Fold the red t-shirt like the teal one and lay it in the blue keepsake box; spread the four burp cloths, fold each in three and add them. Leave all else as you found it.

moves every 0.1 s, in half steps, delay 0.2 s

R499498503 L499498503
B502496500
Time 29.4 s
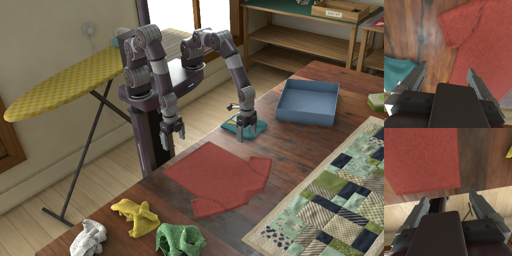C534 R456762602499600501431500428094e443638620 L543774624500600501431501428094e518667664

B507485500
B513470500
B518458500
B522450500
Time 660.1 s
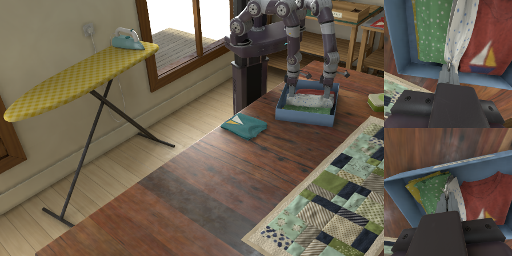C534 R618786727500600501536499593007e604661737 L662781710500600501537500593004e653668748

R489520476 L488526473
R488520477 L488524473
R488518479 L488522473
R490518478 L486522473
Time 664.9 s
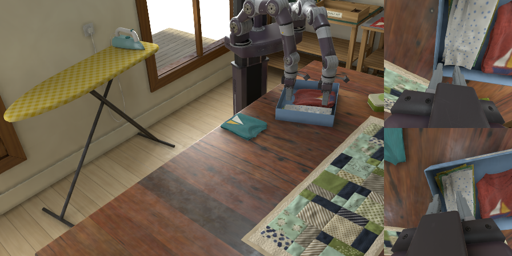C534 R610776708500600500536500593037e593653729 L654774689500600500537500593026e647675743

hold
hold
hold
R499490498498486501500 L498490516500490500500
R497480493498470501500 L497482528500482500503
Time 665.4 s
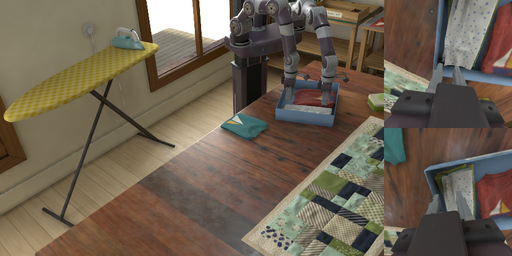C534 R610776708500600500536500593037e593653729 L654774689500600500537500593026e647675743

R496476491500462500500 L496478530500478500500
R496478491500462500500 L496478530500478500500
R497478488500462500500 L496480530500478500500
R497478488500462500500 L496480530500478500500
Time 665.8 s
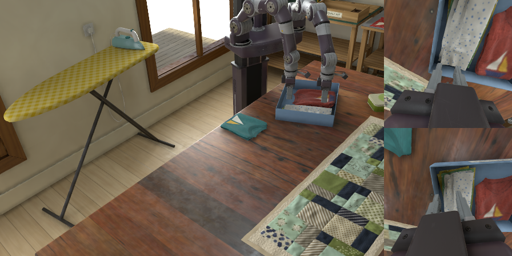C534 R610772707500600500516500599037e591650730 L653771694500600500525500597029e647667745

R497480488500464500500 L496482530500478500500
R496480491498464501500 L496480530500478500500
R496480491498462501500 L495482533502478499500
R498482490500462500500 L494482531502478499503
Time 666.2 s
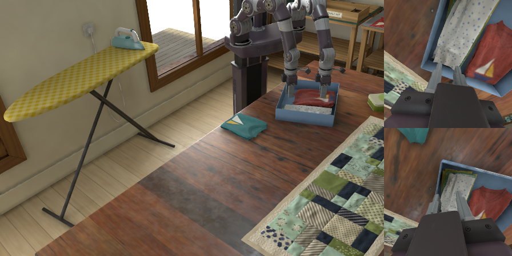C534 R609768704500600500489500599037e589648730 L652768699500600499509501600029e646660749

R497482488500464500500 L496482530501478502500
R495484489500464500500 L496484530501478502500
R496484491500462500500 L496484530500478500500
R498486490501462502500 L496486530502478499500
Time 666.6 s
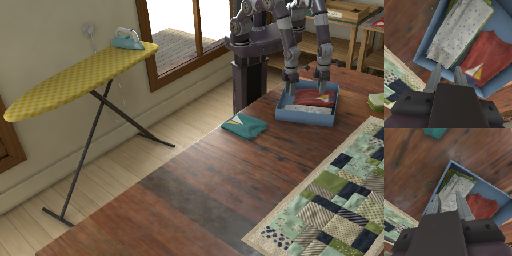C534 R608765701500600500462500593037e587646730 L651764706500600499492500600032e646655752

R498486490498462501500 L496486530502478499500
R498488490498464501500 L496486530500478500500
R496490491500464500500 L496488530500478500500
R495490489500464500500 L496490530500478500503
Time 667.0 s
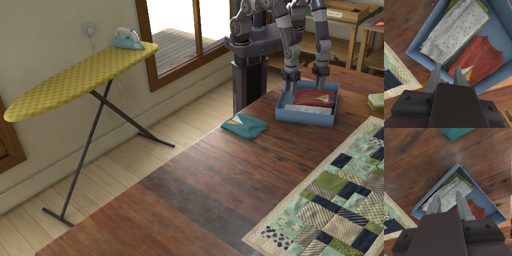C534 R608762699500600500438500579037e586645730 L651761711500600500476500597032e645650755

R495492489500464500500 L496490530501478502500
R498494490498462501500 L494490531501478502500
R498496490498462501500 L495492533502478499500
R498496490500464500500 L496492530500478500500
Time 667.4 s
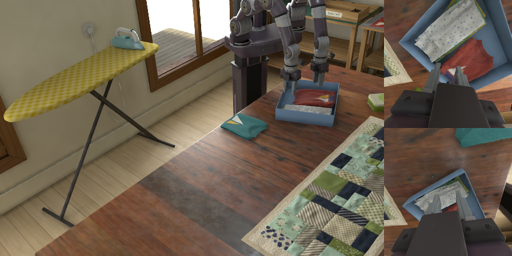C534 R607760696500600500420500560037e585645729 L650760718500600500461500592035e645646759

R496496491500464500500 L496492530500478500500
R495496489500462500500 L496492530500478500500
R497496488498462501500 L496492530500478500500
R497496488498464501500 L496492530501478502500
